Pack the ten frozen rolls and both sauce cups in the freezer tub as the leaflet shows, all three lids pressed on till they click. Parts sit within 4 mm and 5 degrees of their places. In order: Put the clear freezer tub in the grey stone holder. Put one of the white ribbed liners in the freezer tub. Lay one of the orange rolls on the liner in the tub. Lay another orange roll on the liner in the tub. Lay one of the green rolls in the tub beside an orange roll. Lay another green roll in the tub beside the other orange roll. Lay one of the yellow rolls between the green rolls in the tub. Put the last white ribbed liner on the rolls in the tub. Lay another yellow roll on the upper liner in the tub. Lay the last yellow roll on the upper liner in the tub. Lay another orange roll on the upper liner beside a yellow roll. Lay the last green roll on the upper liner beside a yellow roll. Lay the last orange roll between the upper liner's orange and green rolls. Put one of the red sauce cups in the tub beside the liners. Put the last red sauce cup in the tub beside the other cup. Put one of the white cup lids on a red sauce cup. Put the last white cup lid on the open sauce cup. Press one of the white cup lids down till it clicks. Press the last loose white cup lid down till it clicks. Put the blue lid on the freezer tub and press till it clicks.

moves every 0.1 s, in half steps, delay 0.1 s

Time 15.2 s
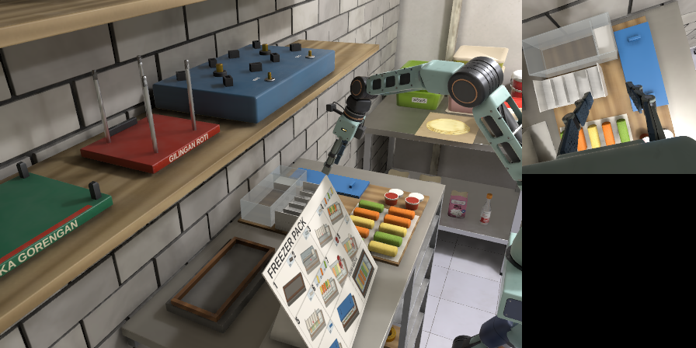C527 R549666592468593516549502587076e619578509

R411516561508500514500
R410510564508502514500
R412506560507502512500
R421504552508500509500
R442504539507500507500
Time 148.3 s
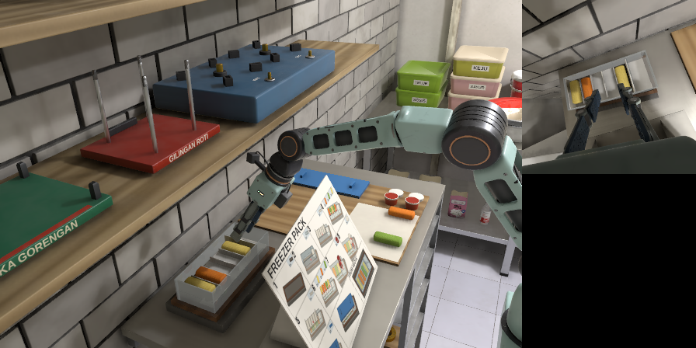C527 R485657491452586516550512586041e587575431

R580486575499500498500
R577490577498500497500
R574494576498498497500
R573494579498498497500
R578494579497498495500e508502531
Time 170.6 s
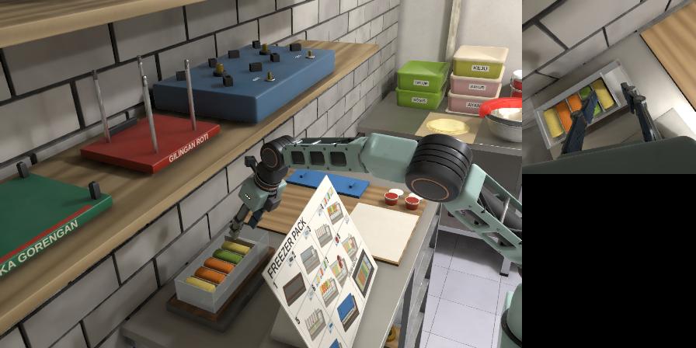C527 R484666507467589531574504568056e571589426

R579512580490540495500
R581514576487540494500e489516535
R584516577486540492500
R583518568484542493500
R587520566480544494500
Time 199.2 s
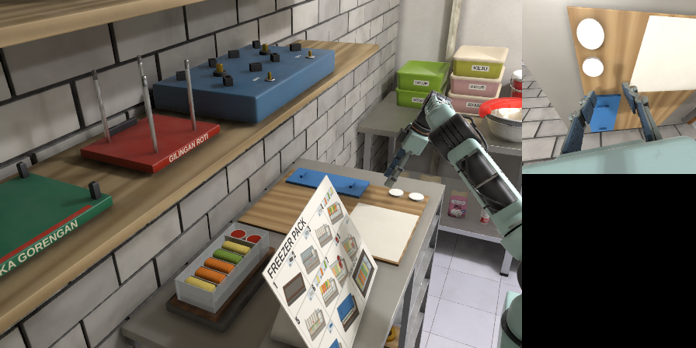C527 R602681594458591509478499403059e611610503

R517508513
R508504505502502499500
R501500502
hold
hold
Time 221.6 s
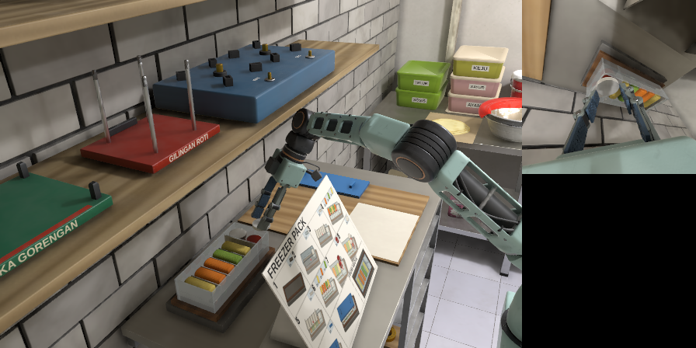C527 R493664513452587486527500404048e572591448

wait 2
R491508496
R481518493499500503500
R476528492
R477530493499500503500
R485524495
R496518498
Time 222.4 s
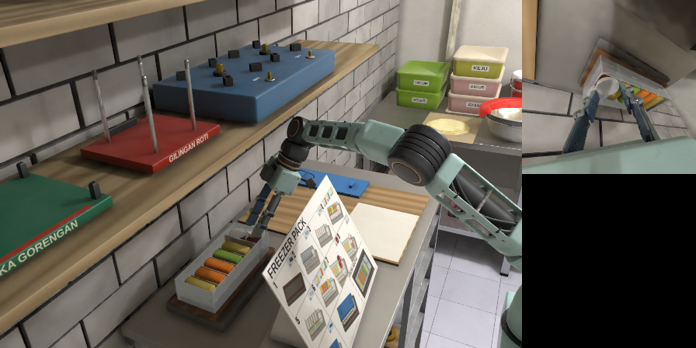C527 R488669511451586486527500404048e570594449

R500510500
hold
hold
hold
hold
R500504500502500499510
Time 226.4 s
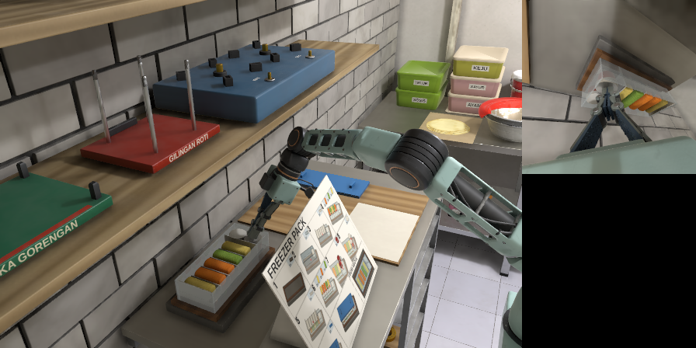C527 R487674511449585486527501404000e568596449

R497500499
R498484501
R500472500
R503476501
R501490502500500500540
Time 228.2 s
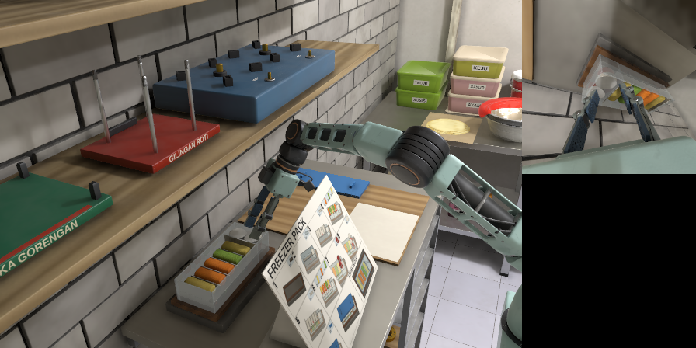C527 R488670511451586486527500404042e570594449

R500502500500500500471
hold
hold
R500500500
R497504502
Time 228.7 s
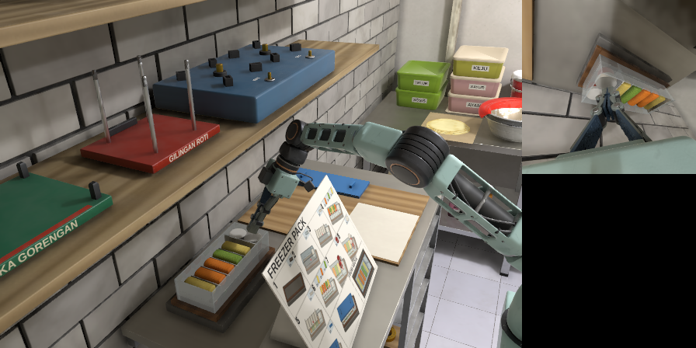C527 R488670511451586486527500404000e570594449

R493512504
R493518504
R497518502
R502512499
R505506497
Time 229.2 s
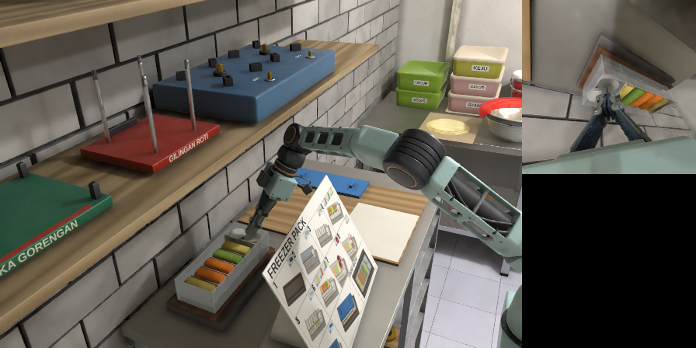C527 R486673512451586486527500404000e569596450

R505502497
R505502497
R505500497
R505500497
R505500497
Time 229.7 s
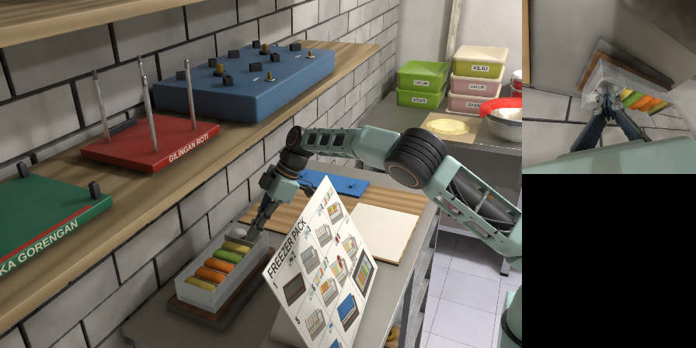C527 R488674511450586486527500404000e569595449

R505500497
R505500497
R507500496
hold
R502500499
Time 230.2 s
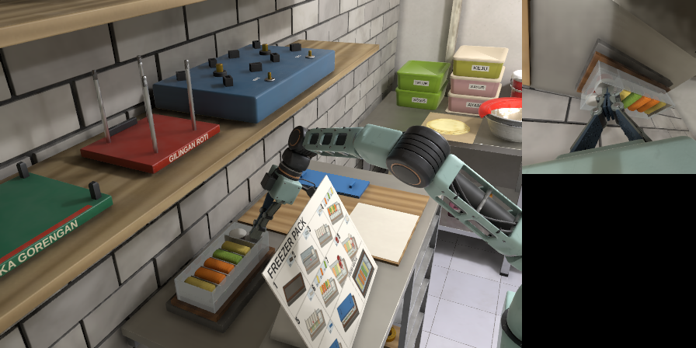C527 R489674510450586486527500404000e570594448

R498498501
R495492503
R495492503
hold
R500500500
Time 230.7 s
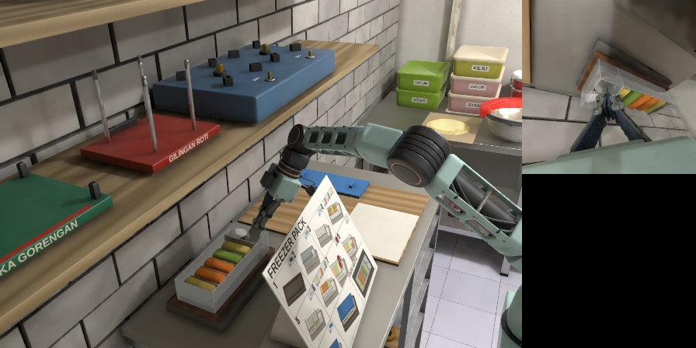C527 R489673510451586486527500404000e570594448

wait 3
R495506503
R489514505
R488526503
R490532499
R494532499e487516499
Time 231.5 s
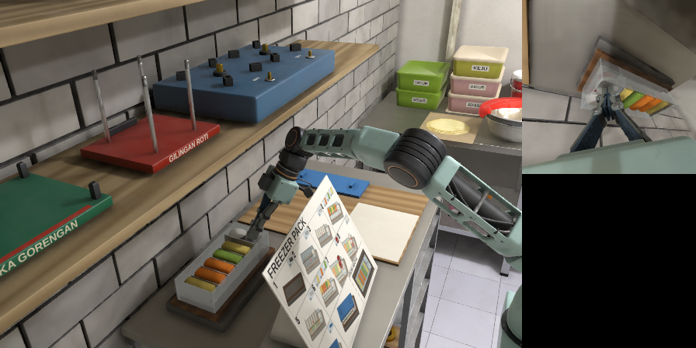C527 R487675511450586486527500404000e569596449

R494532499
hold
hold
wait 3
R497514499
R498498501
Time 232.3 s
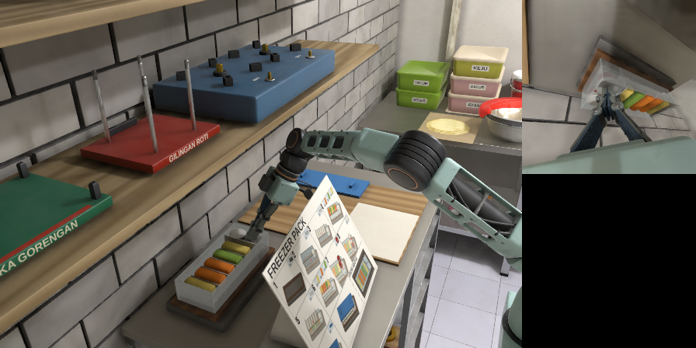C527 R487675511450585486527501404000e568597449

R490488506
R478480514
R463484523
R451496531
R457510525
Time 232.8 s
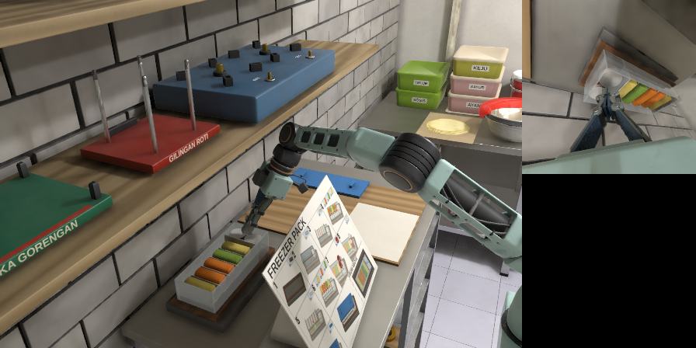C527 R482672514451586486527500404000e567600453

R472518515
R484526505
R491534501
R493534500
hold
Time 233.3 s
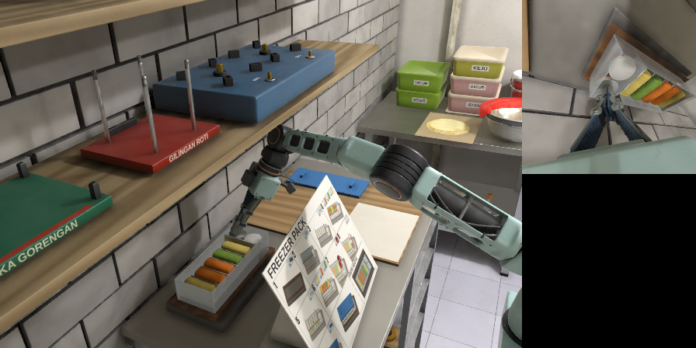C527 R476675518450586486527500404000e564608459

hold
hold
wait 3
R494510499
R496492500
R498476501
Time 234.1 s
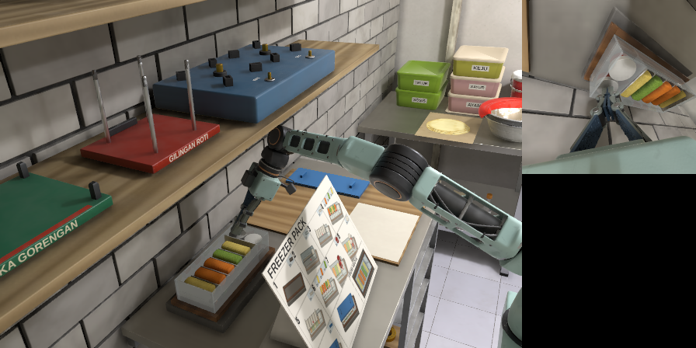C527 R476675518451586486527500404000e564608459

R503466501
R503474501
R500492500500500500540
R500502500500500500540
R500502500500500500540
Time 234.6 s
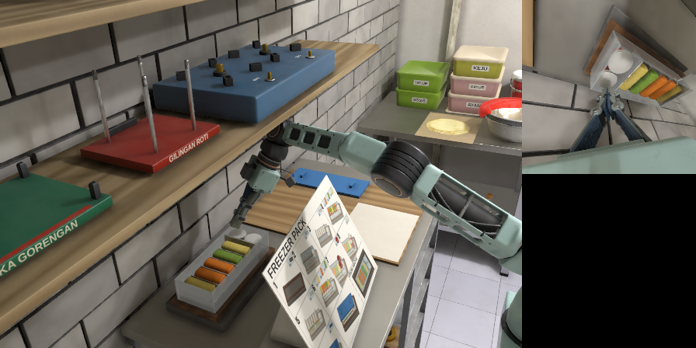C527 R476670518451586486527500404001e565606459

R499500498500500500540
R500500500500500500537
hold
hold
hold
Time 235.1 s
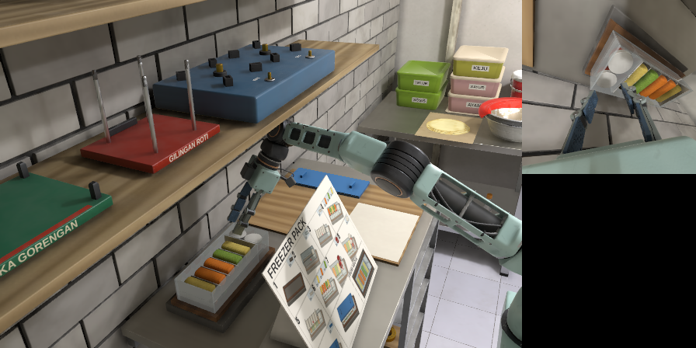C527 R476670518450586486527500404055e565606459

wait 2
R500502500500500500460
R500502500500500500460
R500500500500500500460
R500500500500500500460
R500500500500500500470
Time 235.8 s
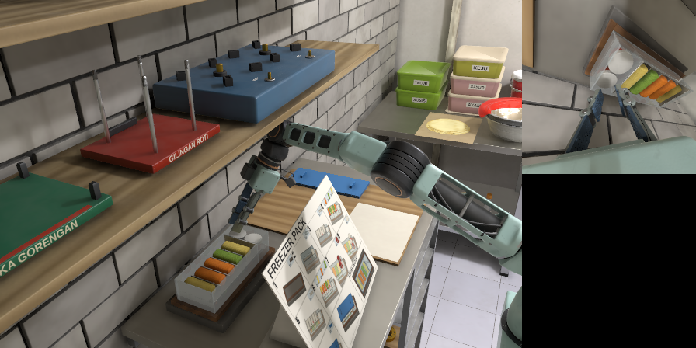C527 R476670518450586486527500404023e565606459

hold
hold
hold
R507502496e498496489
R520506487e501482476
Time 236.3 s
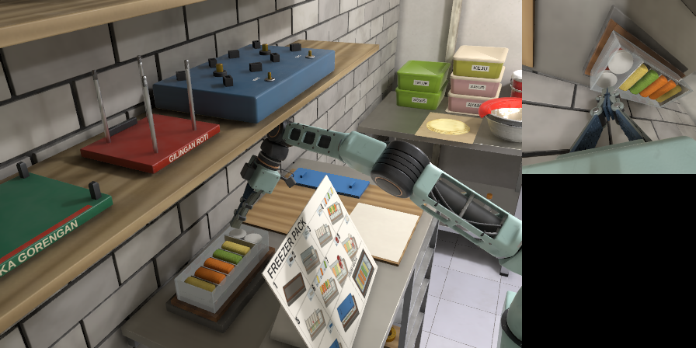C527 R476670518450586486527500404000e565606459

R534508479e508466464
R545510474e513458461
R542514476
R529516482
R515516490
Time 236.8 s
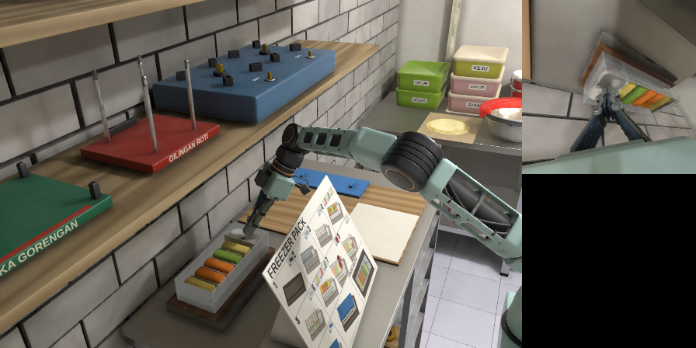C527 R485673512450585486527500404000e568598450

R507514496
R502510499
hold
hold
R502506499
R503506498
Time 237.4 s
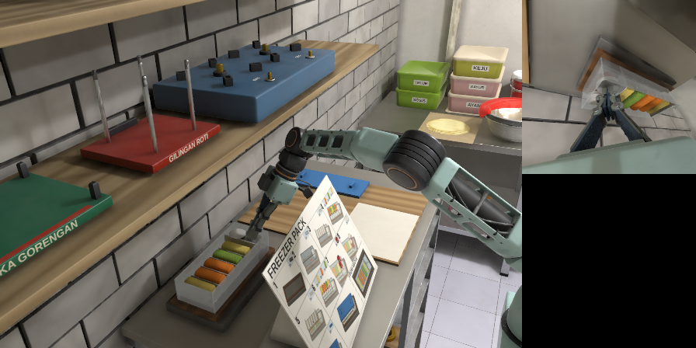C527 R487675511450586486527500404000e568596449

R506506498
hold
hold
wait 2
R500494500
R500480500
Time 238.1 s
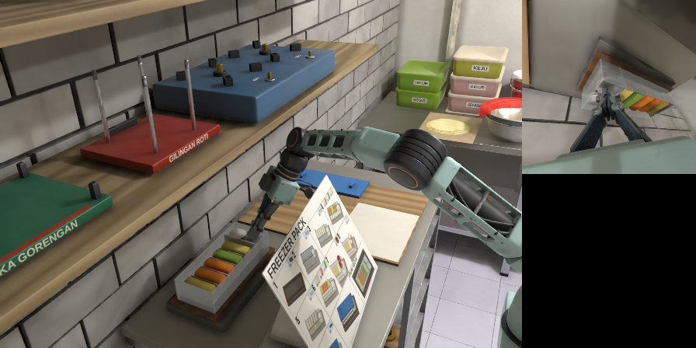C527 R488675511450586486527500404000e569596449

R500472500
R500474500
hold
R500496500500500500540
R500500500500500500540
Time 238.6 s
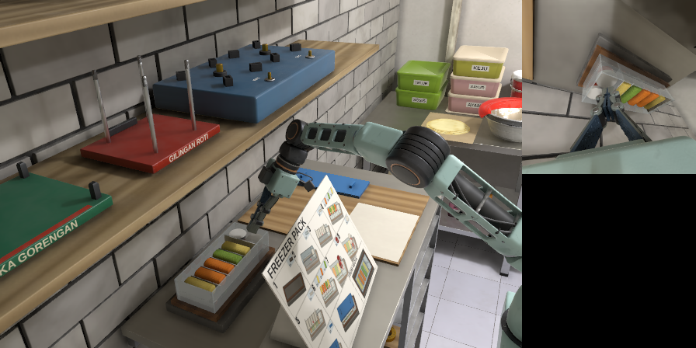C527 R488670511450586486527500404000e570594449

R500500500500500500540
R500500500500500500540
R500500500500500500537
hold
hold
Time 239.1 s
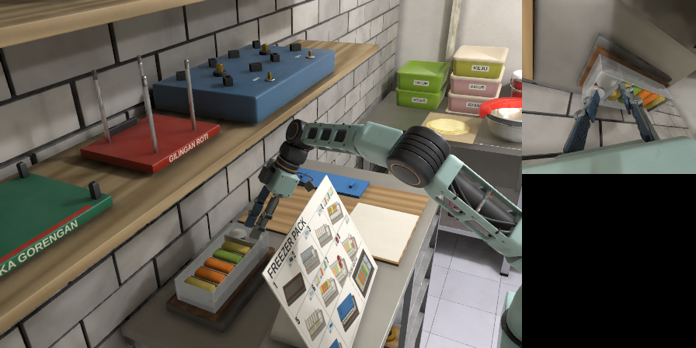C527 R488670511450586486527500404053e570594448

hold
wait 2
R509488506499498498500
R522476517501496494500
R545484533504490491500
R563502548505486485475
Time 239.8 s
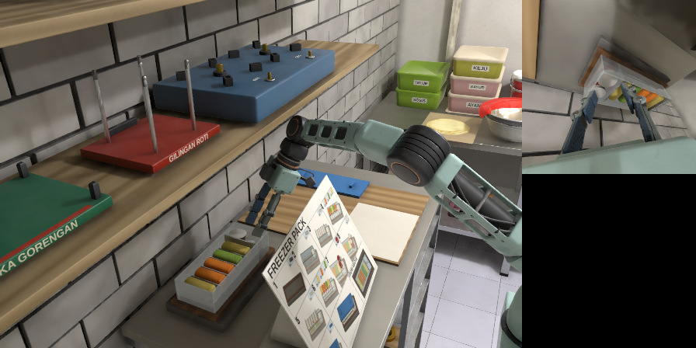C527 R490667513452587486528500404055e571594450

R573516560507484481500
R575520566509484480500e495528541
R574522572509482477500
R569524575513482475500
R569522579516482476500
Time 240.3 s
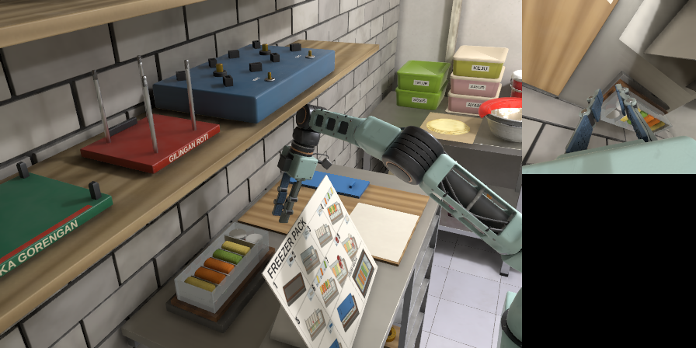C527 R509670529470594487542501409030e571600461

R566518579516482476500
R566516582516482476500
R567514583518482477500
R567510580519480478500
R566508582519480478500
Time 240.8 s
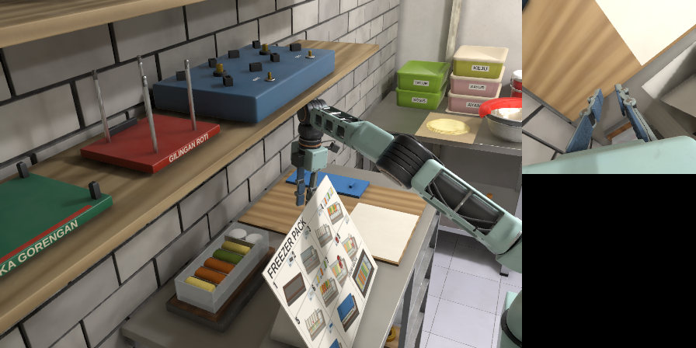C527 R527676551493600498558502418030e572610474

R564510583519482478500
R565510584520482480500e502526522
R564508583522480482500e500522514
R565510584523480481500
R564510583522482479500
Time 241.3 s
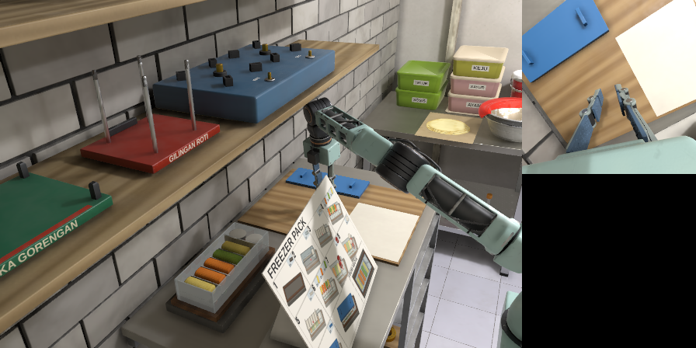C527 R545678573511598517572504431030e574617482

R561510582522482479500
R559508586522482482500
R559508586522484482500
R557508582523486483500
R547508574519486486500
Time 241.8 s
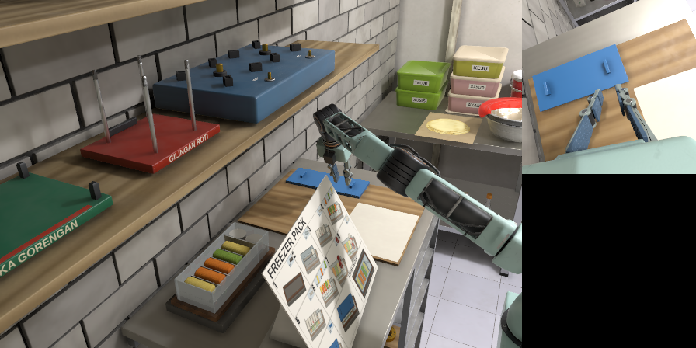C527 R562681596524589538583502444030e576623487

R532508555514490489500
R522508536510494494500
R508506516
R502502506503500498500
R501502502502500499500
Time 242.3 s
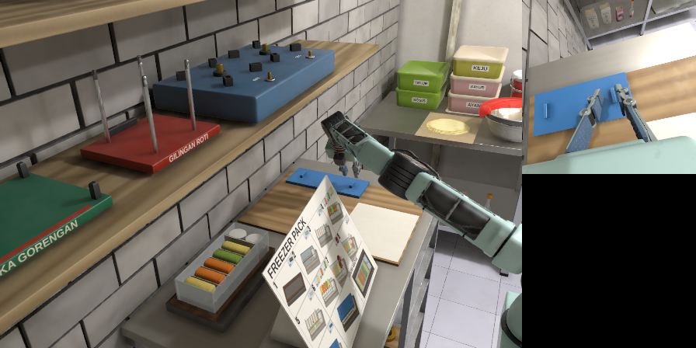C527 R571683609528582549587500451030e578627491

hold
R499498498
hold
hold
hold
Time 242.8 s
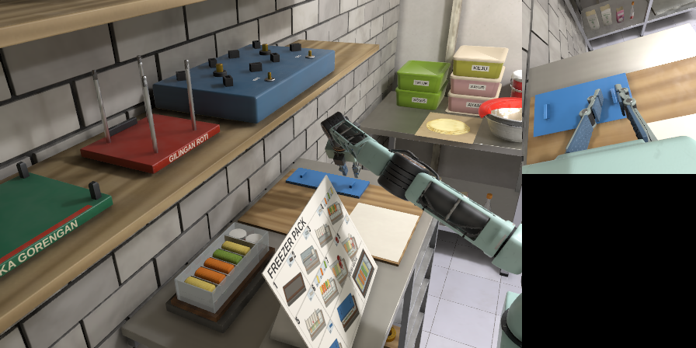C527 R571683609528582550587500451030e578627490

R502512499
R503526498500502500500
R502536499
R502536499
R502530499
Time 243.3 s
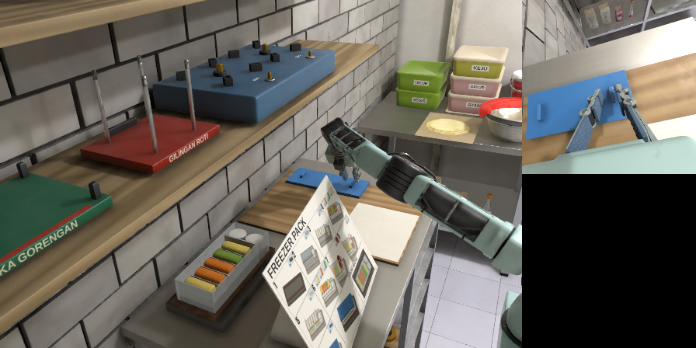C527 R571689609529582550587500450030e577629490

R500520500
R500510500
R500504500
hold
hold
R500500500500500500470
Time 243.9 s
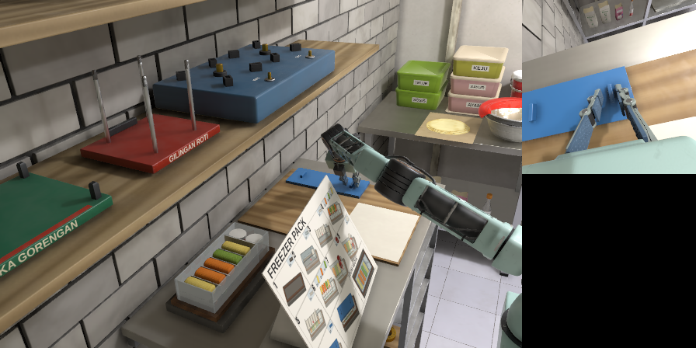C527 R571693609529582550587500450030e576630489

hold
hold
hold
hold
hold
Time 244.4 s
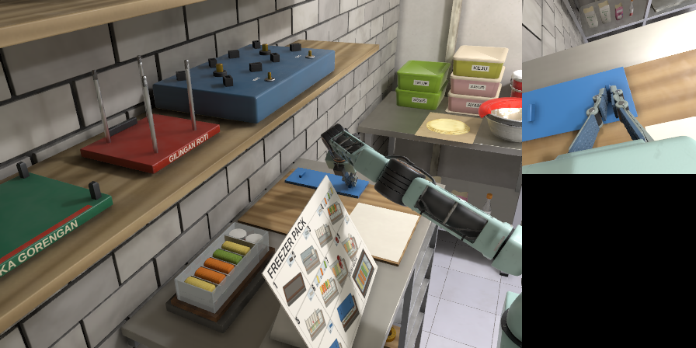C527 R571693609529582550587500450009e576630489

hold
hold
R500480500
R499460498
R490448488498492501500e493470481
R481452477499482503500
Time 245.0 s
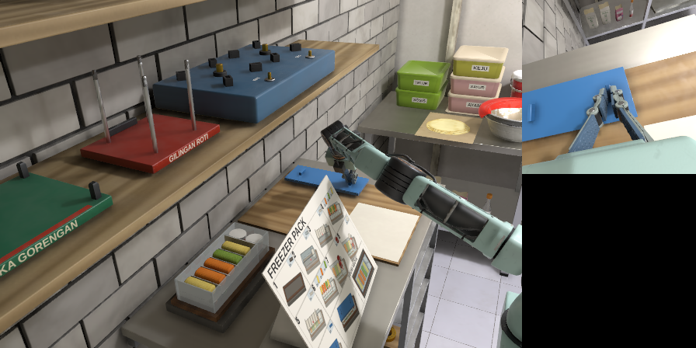C527 R571688609529582550587500450009e576628489

R467462462500474504500
R462478451500468504500
R457486447498464504500
R455488443498464504500
R454488446496464505500
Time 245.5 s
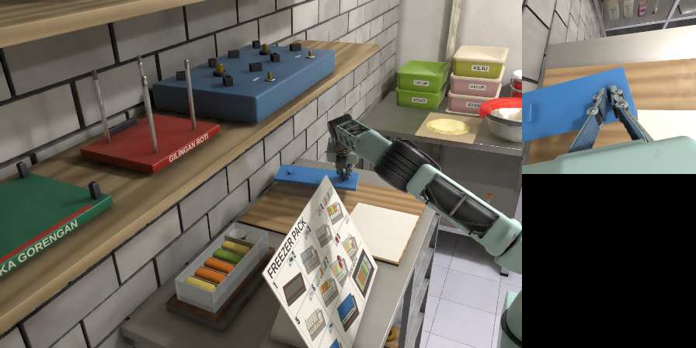C527 R562680598511583555597503475009e571611474

R450488447496464505500
R449488449496464505500
R446488449496464505500
R442488449494464506500
R437490450494462506500
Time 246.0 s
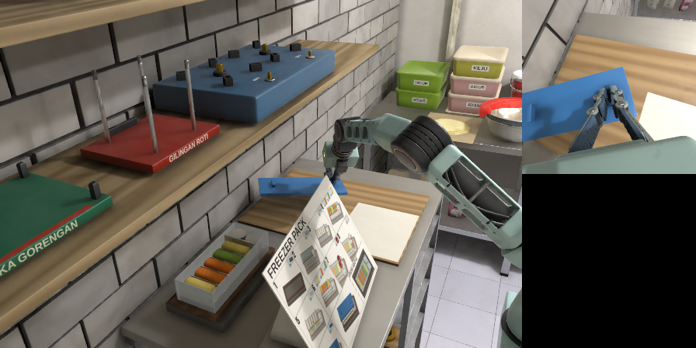C527 R549677584489584554599507509009e578594464

R431492451496462505500
R427490452496464505500e521482499
R418490448496464505500e511490498
R412488447496464505500e504496500
R408484444497466502500
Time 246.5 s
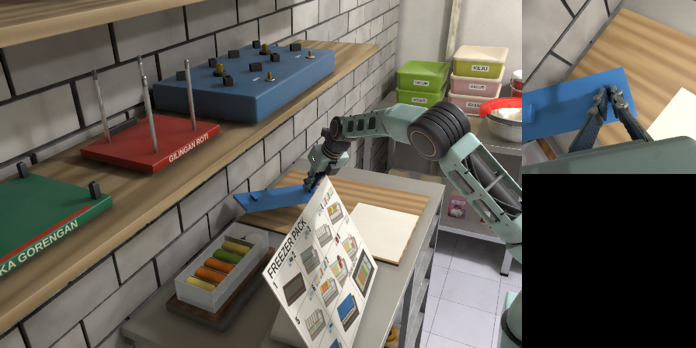C527 R529674570468584543590512543009e584588463

R409482442498470501500
R411482438500474500500
R415482433502476499500
R418482426504476500500
R425482419504478500500
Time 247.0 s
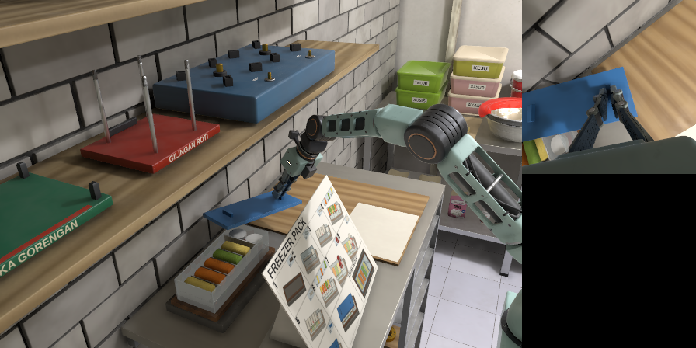C527 R505669553458585532575512565009e581588460

R434484414506482501500
R440486412507484500500
R444486408507484500500
R446484407506484498500
R447486405506484498500e489494445
